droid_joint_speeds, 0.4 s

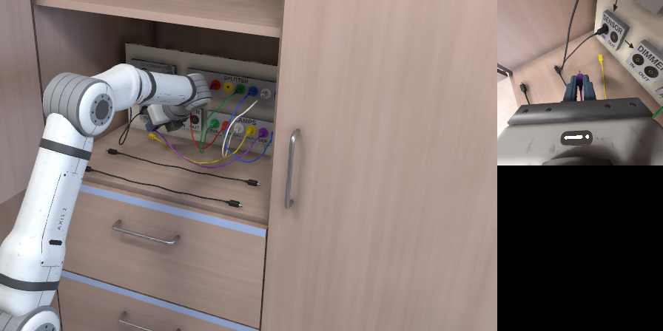R joints 7 24 84 55 63 -91, 695 91 91, 36 69 -63, 89 -46 -1, 11. Torso joints 316. Base. Camera -530 -619 655, 85 31 -43, 36 -93 5

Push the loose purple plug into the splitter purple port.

[0.24, -0.33, 0.09, 0.10, -0.22, 0.37, 1.00, 0.000, 0.000, 0.000, 0.000]
